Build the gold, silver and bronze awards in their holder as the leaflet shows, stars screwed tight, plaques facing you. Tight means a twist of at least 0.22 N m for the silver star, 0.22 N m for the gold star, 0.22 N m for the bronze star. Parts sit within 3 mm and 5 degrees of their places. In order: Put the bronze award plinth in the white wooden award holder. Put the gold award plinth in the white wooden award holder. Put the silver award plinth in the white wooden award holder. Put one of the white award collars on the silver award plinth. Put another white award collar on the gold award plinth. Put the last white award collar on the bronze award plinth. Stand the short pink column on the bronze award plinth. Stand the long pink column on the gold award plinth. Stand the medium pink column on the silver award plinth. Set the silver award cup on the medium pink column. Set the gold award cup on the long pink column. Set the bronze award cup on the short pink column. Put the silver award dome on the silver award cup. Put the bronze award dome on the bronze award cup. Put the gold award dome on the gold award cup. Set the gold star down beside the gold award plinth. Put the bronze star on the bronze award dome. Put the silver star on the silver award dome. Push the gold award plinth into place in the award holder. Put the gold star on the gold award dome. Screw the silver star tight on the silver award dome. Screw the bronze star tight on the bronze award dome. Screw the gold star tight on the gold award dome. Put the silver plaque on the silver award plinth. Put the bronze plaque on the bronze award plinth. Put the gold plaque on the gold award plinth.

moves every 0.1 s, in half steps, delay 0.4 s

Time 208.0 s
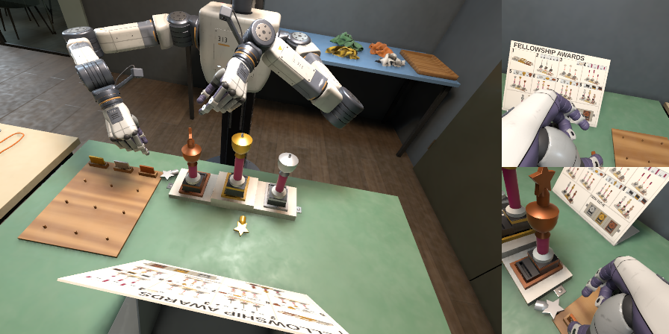C544 R436628393532593517539503408022t515521624i515573626m506544574r490540566l479539560e365588475 L482576381431570481477504597022t515479624i516428626m507456574r490460566l478460558e581586413

R507522502 L618516482502516476500
R500506500499500499500 L617518481502516476500
L617518481502516476500
L618520479503516477500
L618518479502516476500
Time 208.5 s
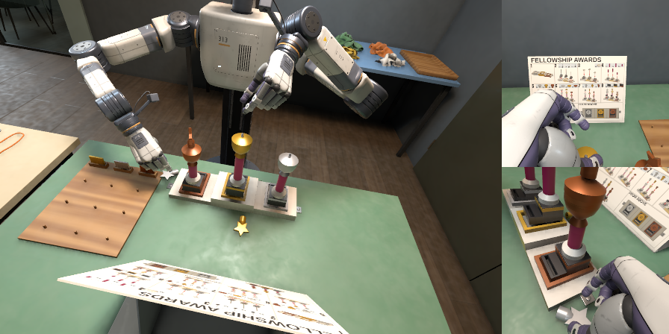C544 R448643393531592524554504416022t515521624i515573626m506544574r490540566l479539560e371597468 L509572376443581490489504599022t515479624i516428626m507456574r490460566l479461560e601582423

L615518482502514476500
L611516483503514477500
L601516484502514479500
L578512487502510484500e522492529
L554510490500506489500
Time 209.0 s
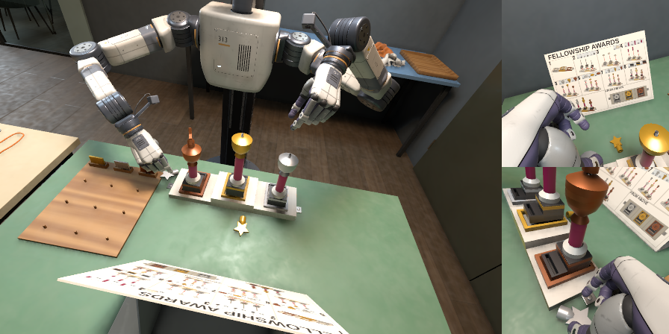C544 R448644393532592523554503416022t515521624i515573626m506544574r490540566l479539560e371597468 L539577372459591499504503600022t515479624i516428626m507456574r490460566l479461560e616582436

L527504497500504494500
hold
hold
R500500500 L499500499
hold
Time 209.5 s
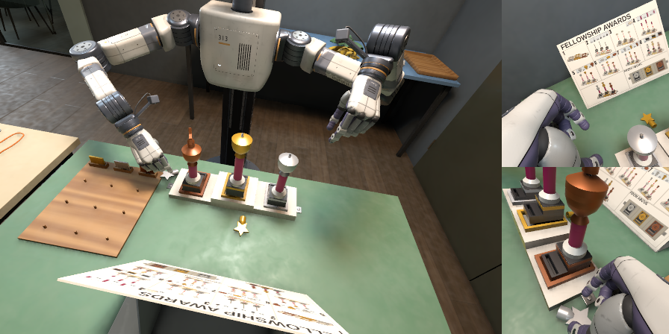C544 R448644393532592523554503416022t515521624i515573626m506544574r490540566l479539560e371596468 L561580369473596504514500599022t515479624i516428626m507456574r490460566l479461560e623580444

R500506500
R500518500499500501500
R500534503497500500500
R500546503
R500546503497500500500t500503499i500496499
R500538500497498500500t500507499i501492499m500500498r500500498l500500498
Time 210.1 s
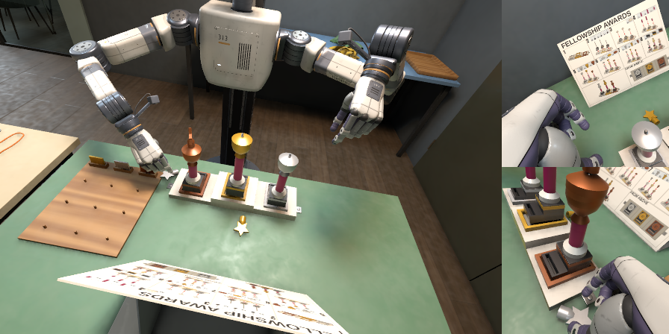C544 R448644393532592523554503416022t515521624i515573626m506544574r490540566l479539560e371597468 L562581369474596504515500599022t515479624i516428626m507456574r490460566l479461560e623580444

R500524500497498500500t500502500i500497500m500499500r499500500l501500500
R500510500497500500500t500504499i500495499m500500499r500500499l500500499
R500502500t500499500i500499500m500500501r500500501l500500501
Ri500502500
Rt500502501i500498501
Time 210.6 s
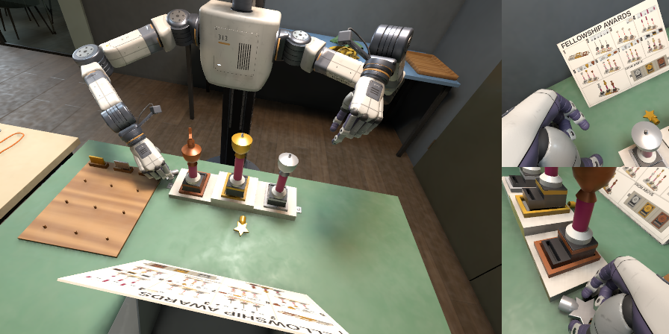C544 R448654393531593522555501416018t515524624i515569625m506544574r490540566l479539559e372600469 L562581369474596504515500599022t515479624i516428626m507456574r490460566l479461560e623580444

Rm500500501
Ri500496500
Rt500504500i500494500
Rt500503499i500496499
Rt500507498i501492497m500500498r500500498l501500498
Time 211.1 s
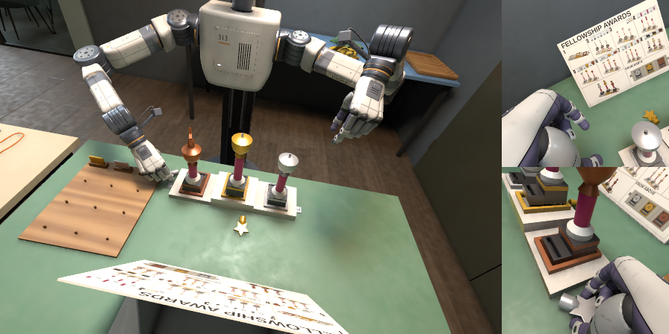C544 R448655393531593520555500416015t515525624i515568625m506543574r490540566l478539560e372601469 L562581369474596504515500599022t515479624i516428626m507456574r490460566l479461560e623580444

Rt501511497i502488496m500500497r500500497
Rt501512497m500500497l501501497
R500490500i501490497m500500497r500500497
R500472500m500500497r500500497l501500497
R501442501494496503500t501508498i501493498m500500497r500500497l500500498
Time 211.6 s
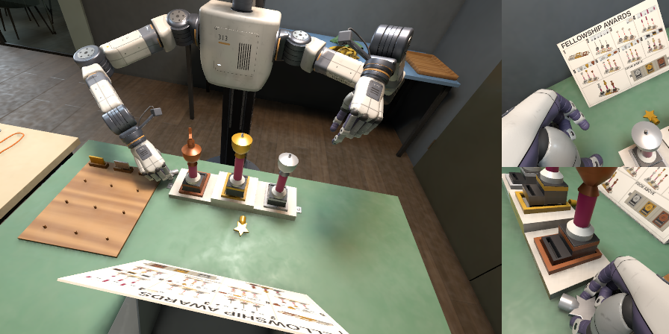C544 R448655393531593521555500416011t515528624i515564625m506543574r490540566l479539559e372601469 L562581369474596504515500599022t515479624i516428626m507456574r490460566l479461560e623580444

R507414504487492507500t500505499i500496499m500500497r500500497l500500498
R522398512478488512500m500500497r500501498l500501498e487456498
R542396524471484516500m500501498l500501499e490454493
R565408537468482516500t501506499i501494499r499502499
R584428548467480517500t501507498i501493498m500500499l500501499
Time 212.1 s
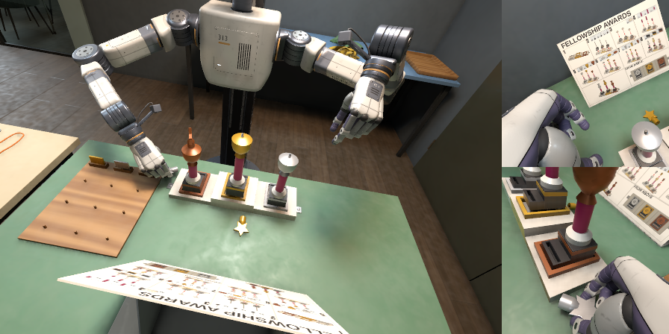C544 R448650393531593520555500417010t515528624i515563625m507544569r490540561l479539555e371599470 L562581369474596504515500599022t515479624i516428626m507456574r490460566l479461560e623580444

R596444552467482517500t501508498i502492498m500500498r500501499
R600454554468482519500t501509498i502491498r500501498l500501498
R605454550468480516500t501511497i502490497m500501498
R603456545468480516500i501489497r500501498
R602456538467480517500
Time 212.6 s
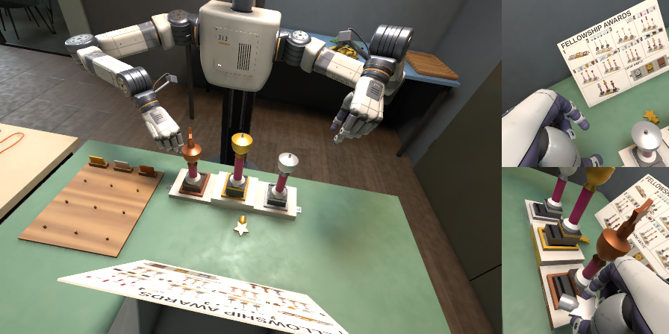C544 R459628399517598501566489426011t515528624i515564625m507544566r490542559l478541553e370591467 L562581369474596504515500599022t515479624i516428626m507456574r490460566l479461560e623580444

R600456530467482517500t500507498i500493498m500500499
R598456520466482519500t500504499i500496499m500500501r500500501e594470414
R595456510466482519500m500499502r500499502l501499501e598462421
R589458498466480519500m500499503l501499502e597458433
R587458487467480517500r500499502e591458445
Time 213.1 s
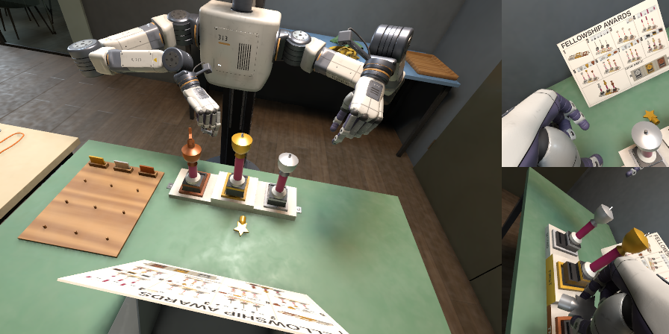C544 R483617409505597476579481441011t515529624i516564625m507545563r490543556l478542551e381589452 L562581369474596504515500599022t515479624i516428626m507456574r490460566l479461560e623580444

R581458473467480517500t501505499i501495499
R578458460467480517500t501507499i501493499
R574458444467480517500t501508498i501492498m500501499r500501499
R569458430467482517500t500509498i501491497m500501498r499501498l500501499
R565460417467482517500t500510498i501490497l500501498
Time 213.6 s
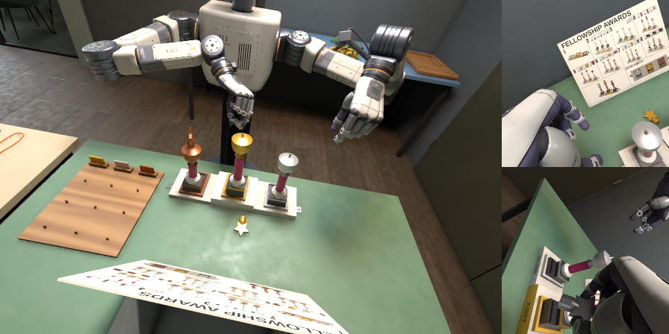C544 R505606410496586449590481460011t515528624i515564625m507544566r490542558l479541553e404581434 L562581369474596504515500599022t515479624i516428626m507456574r490460566l479461560e623580444

R559460408466482516500t501511497i502489497m500500498r500501498
R556460405466480516500e543462493
R555462404468480516500
R552468407470482515500
R548486414471484513500
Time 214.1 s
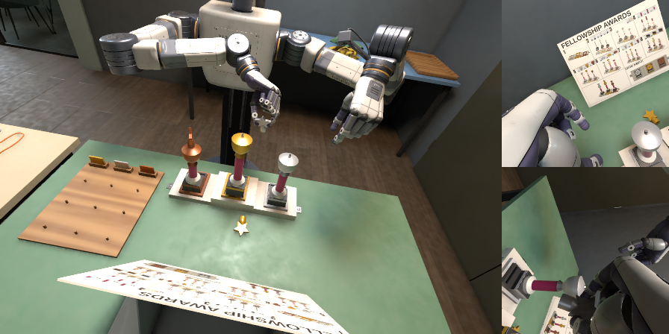C544 R523595395493568427597487479011t515528624i515564625m507545564r490542557l478542552e420571427 L562581369474596504515500599022t515479624i516428626m507456574r490460566l479461560e623580444

R536508436477488511500
R518526467
R503530489
R499518499t500507499i500492498
Rt500504499i500495499m500500501
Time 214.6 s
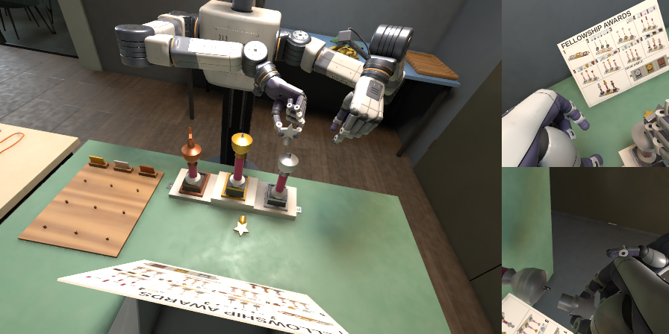C544 R536587372497547412600498496010t515529624i516564625m507545563r490543556l478542551e432564425 L562581369474596504515500599022t515479624i516428626m507456574r490460566l479461560e623580444

Rm500500502r500499501l500499501
Ri501495499m500500503r500499502l500499502
hold
R500502508
R501502516499500499500
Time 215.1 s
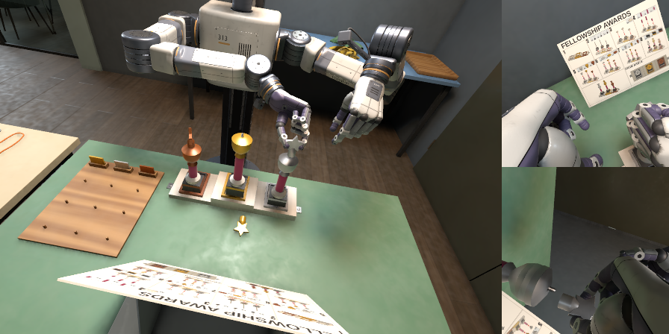C544 R538591368499542409600500498011t515528624i515564626m507545563r490543556l478542551e434568425 L562581369474596504515500599022t515479624i516428626m507456574r490460566l479461560e623580444

R502504520
R502504517500500497500
R501506510
R500508503
R500512500
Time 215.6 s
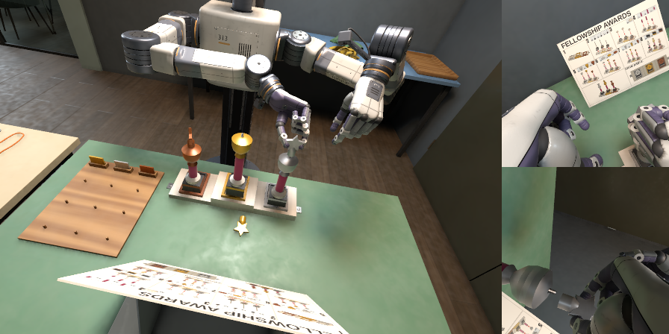C544 R539591369499542409600500499011t515528624i515564626m507545566r490542558l478541553e434568425 L562581369474596504515500599022t515479624i516428626m507456574r490460566l479461560e623580444

R500512500m500499501r500500501l501500501
R500512500t500506499i501493498l501500500
R500510500t500507499i501492498m500500499r500500499
Rt500509498i501491497m500501498l500501498
Rt500510497i501490497r499501498
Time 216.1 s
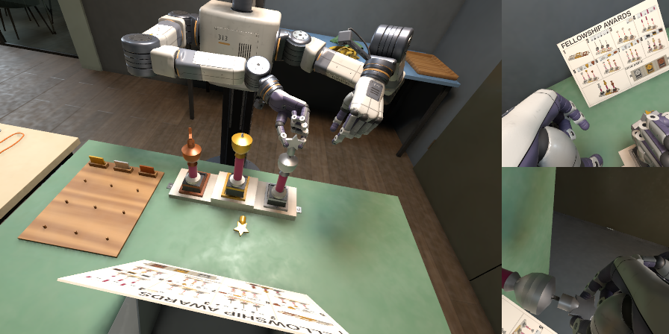C544 R539593371499542409600498499011t515528624i515564626m507545566r490542558l478541553e434570425 L562581369474596504515500599022t515479624i516428626m507456574r490460566l479461560e623580444

Rt501511497i502489497m500501498r499501498
Rl500500499
hold
Rt500505499i500494499
Rt499500500i499500500m500500501r500500501l500500501
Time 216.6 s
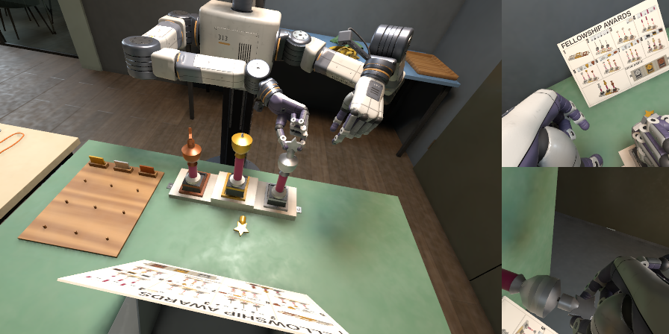C544 R539595371499542409600498499011t515529624i516564625m507545564r490543557l478542552e434572424 L562581369474596504515500599022t515479624i516428626m507456574r490460566l479461560e623580444

Rt500498500i500502500
Rt500496500i500504500
Rt500493500i500507500m500500502r500500502l500500501
Rt500495500m499501503l501499503
Rm499498507r500497504l500499503
Rm500498507r500499503l501498505
R500496508m500498505
R499486523m500500502r500500502
R485476534502504496500m500500502r500500502l500500502
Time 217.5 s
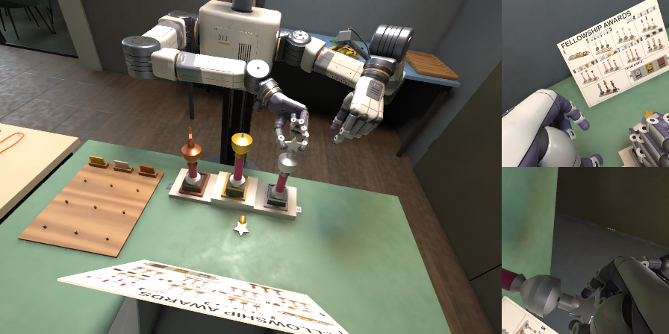C544 R539595371499542409600498499021t515522624i515571626m507545566r490543559l478541553e434572424 L562581369474596504515500599022t515479624i516428626m507456574r490460566l479461560e623580444

R457466533509512489500r500500502e459484506
R429462526515518483500r500500502
R408460519519524479500
R401462514520526478500l501500500
R396462513520528478500r500499501
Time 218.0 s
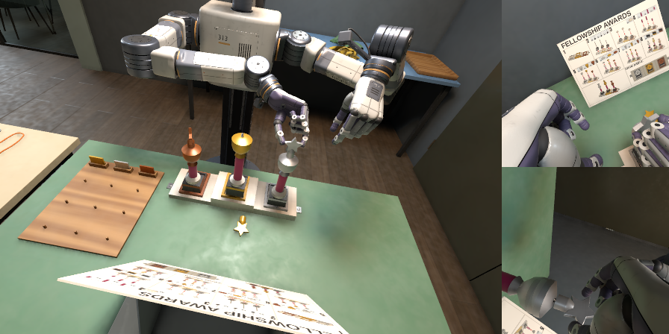C544 R538593375499542409600498498022t515521624i515573626m506543573r490541563l478539558e433571425 L562581369474596504515500599022t515479624i516428626m507456574r490460566l479461560e623580444

R399462513520528478500
R399462513520528478500e426488529
R398462511520528478500
R395460511520528478500
R395462511522528477500
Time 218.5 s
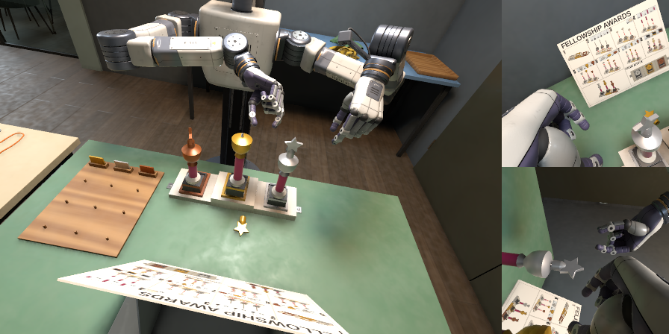C544 R517584380491556417596483478021t515521624i515573626m506543574r490541565l479539559e416569428 L562581369474596504515500599022t515479624i516428626m507456574r490460566l479461560e623580444

R398462511522528477500
R398462511520528478500
R395462511520528478500
R395462511520528478500e439488552
R396462513520528478500e442484555
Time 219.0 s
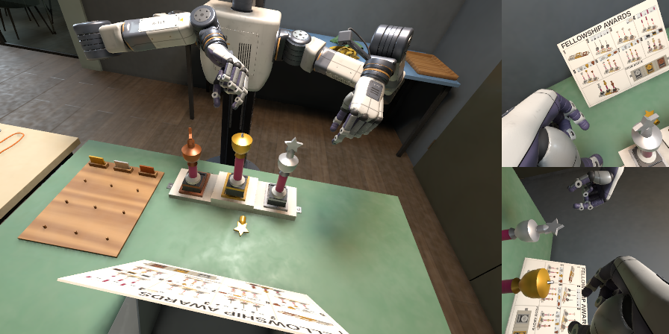C544 R492575383486571431584471454021t515521624i515573626m506543574r490540566l479539559e398568437 L562581369474596504515500599022t515479624i516428626m507456574r490460566l479461560e623580444

R399462510520528478500
R403464511519526479500
R418472509516522482500
R439480505513516488500
R466488502507510493500
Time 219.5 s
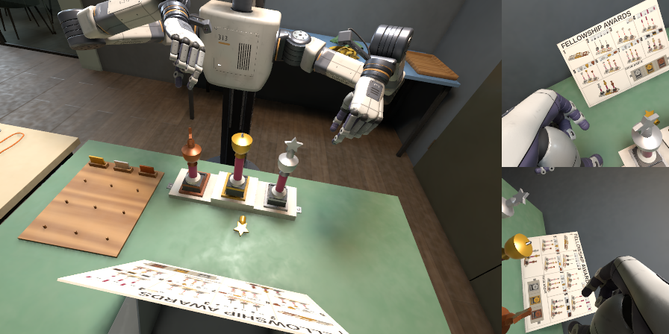C544 R467567387487584447564466431021t515521624i515573626m506543574r490540566l479539559e383566449 L562581369474596504515500599022t515479624i516428626m507456574r490460566l479461560e623580444

R486494500
hold
R500500500
hold
B500501499
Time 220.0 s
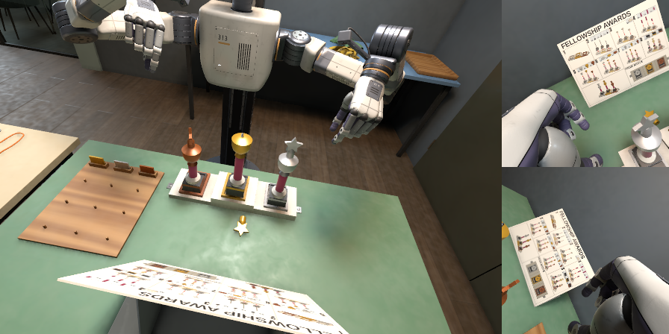C544 R449561389492591460547468418021t515521624i515573626m506543574r490540566l479539559e375565457 L562581369474596504515500599022t515479624i516428626m507456574r490460566l479461560e623580444

B499508491
B499521475
B500535457
B499547443
B496554435
B493556433
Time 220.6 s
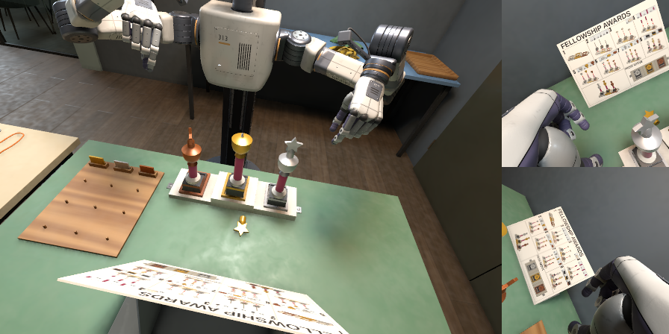C544 R448561390491591460546468417021t515521624i515573626m506543574r490540566l479539559e376565459 L561581368474597504516500599022t515479624i516428626m507456574r490460566l479461560e623580443

B491552437
B490545445
R497502500501500499500 B491532459
R497502500 B495518476
hold
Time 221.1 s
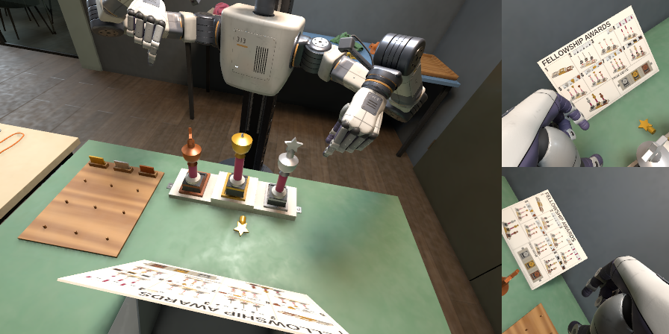C544 R448561400483591462528468410021t515521624i515573626m506543574r490540566l479539559e390565482 L554581355475596509535500594022t515479624i516428626m507456574r490460566l479461560e629580416

hold
hold
hold
hold
hold
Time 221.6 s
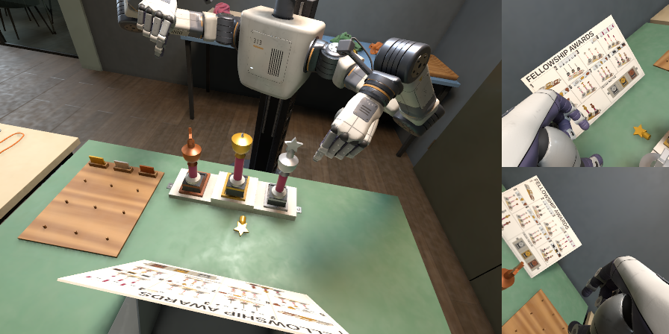C544 R449560409479591465516468407021t515521624i515573626m506543574r490540566l479539559e402565498 L549581351476596512547500588022t515479624i516428626m507456574r490460566l479461560e631580401

hold
hold
hold
hold
hold
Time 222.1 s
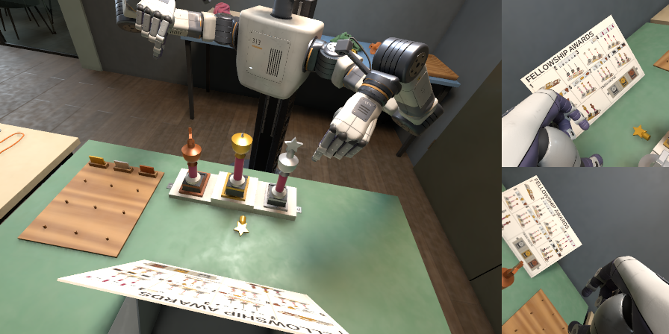C544 R449561409479591465516468407021t515521624i515573626m506543574r490540566l479539559e402565497 L548581351477596512547500588022t515479624i516428626m507456574r490460566l479461560e631580402

Lt500503501i500496501m499500504
Lt500512502i502485502m499498520
Lt500524501i502476501m498477542
Lt500528498i506474498m499454545
Lt500521496i506482496m501442528
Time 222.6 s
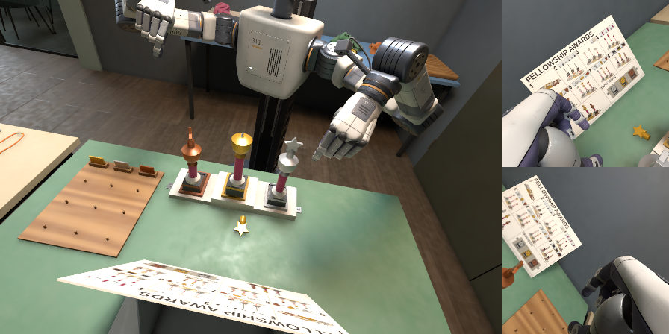C544 R449561409479591465516468407021t515521624i515573626m506543574r490540566l479539559e402565497 L548581351477596512547500588022t515479624i516428626m507456574r490460566l479461560e631580402

Lt500511497i505491497m502465509
Li503496499m501480500
hold
hold
hold
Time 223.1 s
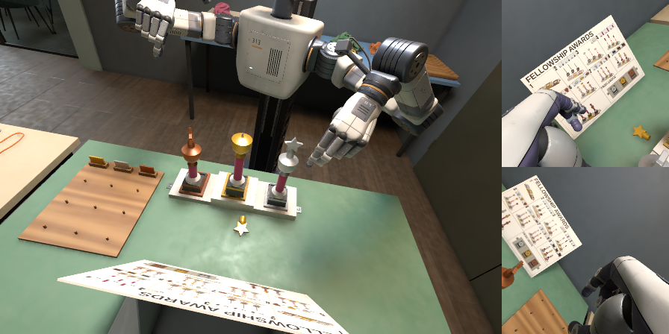C544 R449561409479591465516468407021t515521624i515573626m506543574r490540566l479539559e402565497 L548581351477596512547500588087t515508624i521398626m505414625r490460566l479461560e631580402

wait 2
L487514498503508503500t500485502i500510501m500509500
L475530496508518506500t500484502i500512501m500512500
L459550492512528510500t500490501i500512500m500512500
L449560490515532513500t500497500i500503500m500505500
L445566491517536515500t500501500i500499500m501500500
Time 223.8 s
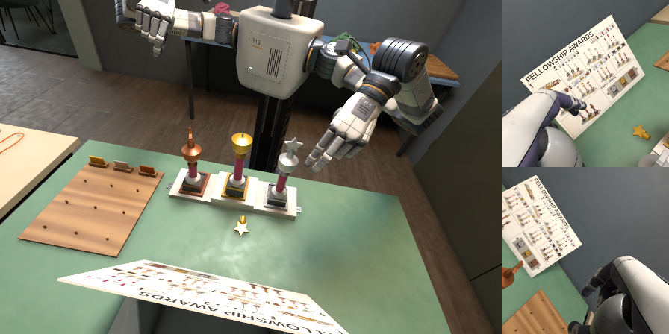C544 R449561409479591465516468407021t515521624i515573626m506543574r490540566l479539559e402565497 L548581351477596512547500588096t515513623i524395625m506394625r490460566l479461560e631580402

L444566493517536515500t500495500i500501500m500502500r500499499l500500499
L445566491517536515500t500498500m500503500r500499500
L442566491517536515500t500497500i500501500m500502500
L442568491517538515500t500502500r500500501
L442566491517536515500t500497500i500502500m500502500r499500500
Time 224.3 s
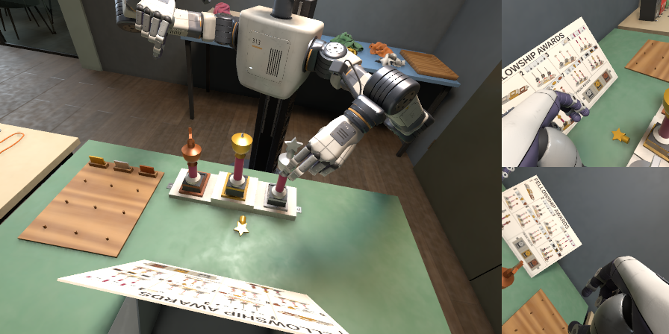C544 R449561409479591465516468407021t515521624i515573626m506543574r490540566l479539559e402565497 L539592350473592527565496576077t515499625i524407626m506407625r490460566l479461560e625586399

L444566490517536515500t500492500i500505500m500504500r500500497l500500498
L442566491517536515500t500489500i500506500m500506500r500500497
L442566494515538513500t500504500i500499500m500499500r500500501l500500501
L443566498515538513500
L450564511515536513500
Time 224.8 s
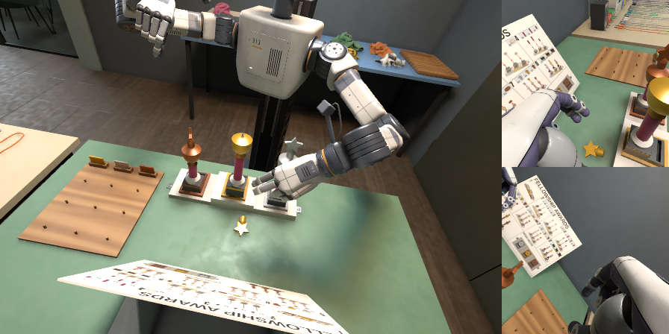C544 R449561409479591465516468407021t515521624i515573626m506543574r490540566l479539559e402565497 L525607349475584549586496551072t515496625i524409626m506409625r490460566l479461559e610596394

L457562527515536513500
L468560547515536513500
L477552560515534513500
L489538555512526510500
L495526541508518506500
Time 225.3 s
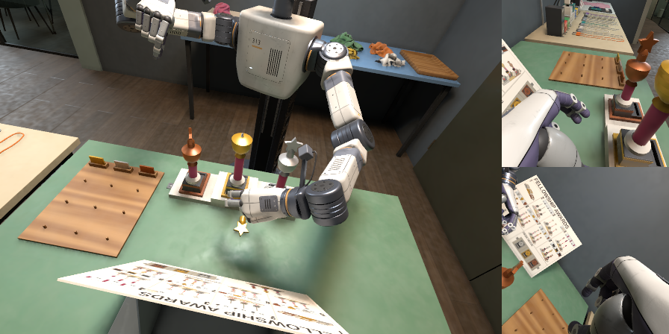C544 R449561409479591465516468406021t515521624i515573626m506543574r490540566l479539559e402565497 L512623349483573566597502522071t515496625i524410626m506410625r490460566l479461559e585600390

L498512524
hold
hold
hold
hold
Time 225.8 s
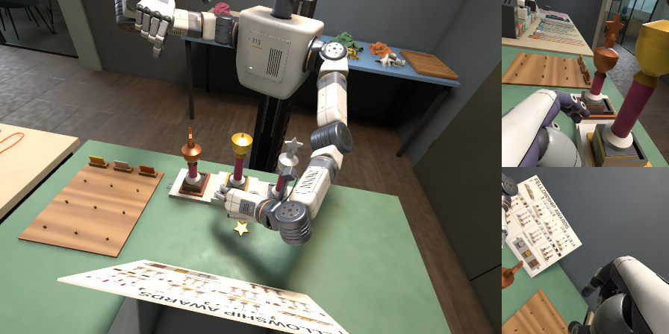C544 R449561409479591465516468407021t515521624i515573626m506543574r490540566l479539559e402565497 L507633361494564577599511499072t515497625i524410626m506410625r490460566l479461560e573604392

Le507488493
Le512478489
Le515472486
Le512476489
Le510476490
Le507476490
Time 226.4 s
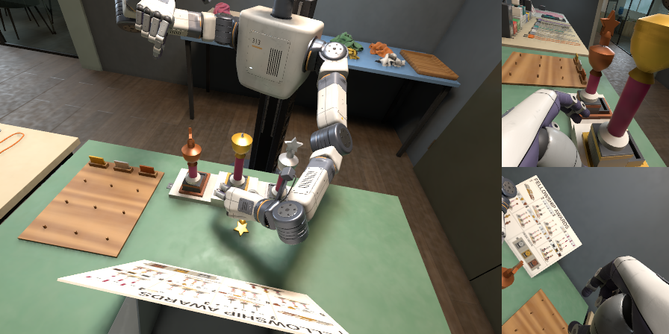C544 R449561409479591465516468407021t515521624i515573626m506543574r490540566l479539559e402565497 L507634363495563577599511497072t515497625i524410626m506410625r490460566l479461560e574605392

Le506472489
Le505474490
Le503474492
Le500474492
Le497472491
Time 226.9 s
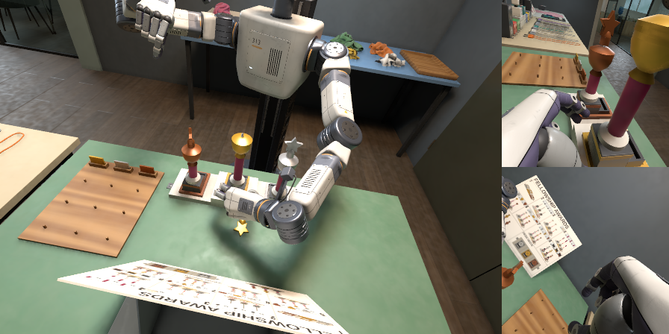C544 R449561409479591465516468407021t515521624i515573626m506543574r490540566l479539559e402565497 L507634363495563577599511497072t515497625i524410626m506410625r490460566l479461560e577598390

Le496472493
hold
hold
L500502500
hold
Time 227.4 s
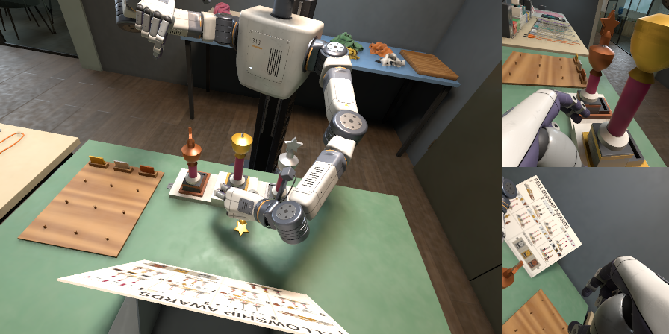C544 R449561409479591465516468407021t515521624i515573626m506543574r490540566l479539559e402565497 L507634363495563577599511497072t515497625i524410626m506410625r490460566l479461560e577592388

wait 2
L498504510
L499508520
L499512528501500501500
L501512530e538514503
L498512530e535520505
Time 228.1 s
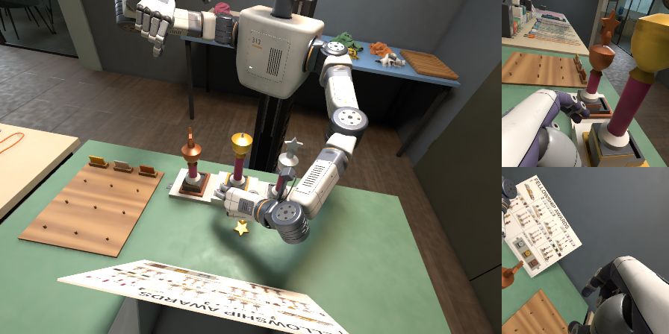C544 R449561409479591465516468407021t515521624i515573626m506543574r490540566l479539559e402565497 L507634362495564577599511498072t515497625i524410626m506410625r490460566l479461560e577590387

L496510528e530522505
L498510527e524520505
L498508524e521514505
L500506514e510512502
hold
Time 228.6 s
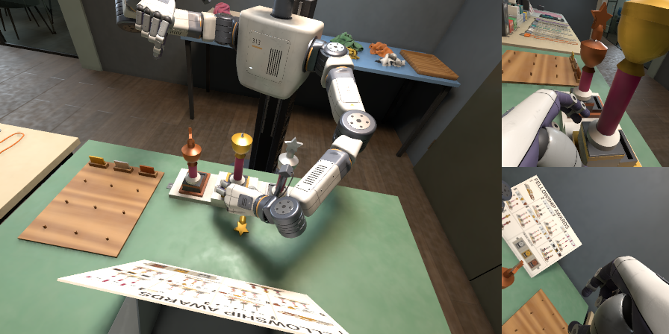C544 R449561409479591465516468407021t515521624i515573626m506543574r490540566l479539559e402565497 L507637369495563577599511498072t515497625i524410626m506410625r490460566l479461560e584592388

hold
Lt500497500i500504500m500505500
hold
Li500504500m500505500
Lt500497500i500504500m500505500
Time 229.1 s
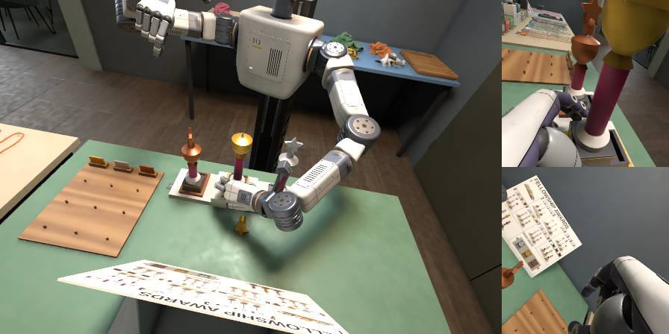C544 R449561409479591465516468407021t515521624i515573626m506543574r490540566l479539559e402565497 L506638373495563577599511498072t515497625i524410626m506410625r490460566l479461560e588595389

Li500504500m500505500
Lt500497500i500504500m500505500
Lt500497500i500505500m500505500
Li500505500m500500499
Lt500497500i500505500m500499500
